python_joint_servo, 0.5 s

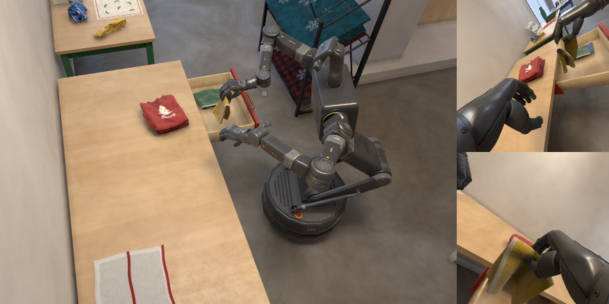R joints 103 48 -102 131 5 -66 94, 548 -94 922, 62 16 -77, 74 20 64, 3, tips 16 42 122, 21 60 125, 5 59 125, -13 55 122, -27 56 109. L joints 132 63 -119 114 97 -33 8, 525 186 933, 18 -17 -97, -71 66 -24, 40, tips 15 -20 124, 21 -74 125, 4 -74 125, -13 -75 122, -28 -76 109. Torso joints 174. Base. Camera 659 1396 2383, -6 -62 -78, -100 3 6
right.servo_j([1.799, 0.846, -1.777, 2.281, 0.096, -1.156, 1.634])
right.gripper.move(0.003)
right.move_thumb(0.016, 0.042, 0.122)
right.move_index(0.021, 0.060, 0.125)
right.move_middle(0.005, 0.059, 0.125)
right.move_ring(-0.013, 0.055, 0.122)
right.move_little(-0.027, 0.056, 0.109)
left.servo_j([2.307, 1.096, -2.077, 1.997, 1.687, -0.583, 0.138])
left.gripper.move(0.040)
left.move_thumb(0.015, -0.020, 0.124)
left.move_index(0.021, -0.074, 0.125)
left.move_middle(0.004, -0.074, 0.125)
left.move_ring(-0.013, -0.075, 0.122)
left.move_little(-0.028, -0.076, 0.109)
torso.move(0.174)
base.move(0.000, 0.000, 0.000)

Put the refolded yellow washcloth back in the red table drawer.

right.servo_j([1.830, 0.930, -1.800, 2.275, 0.268, -1.059, 1.539])
right.gripper.move(0.000)
right.move_thumb(0.017, 0.054, 0.116)
right.move_index(0.020, 0.049, 0.121)
right.move_middle(0.004, 0.054, 0.123)
right.move_little(-0.027, 0.057, 0.109)
left.move_thumb(0.015, -0.019, 0.124)
left.move_middle(0.004, -0.075, 0.125)
left.move_little(-0.028, -0.077, 0.109)
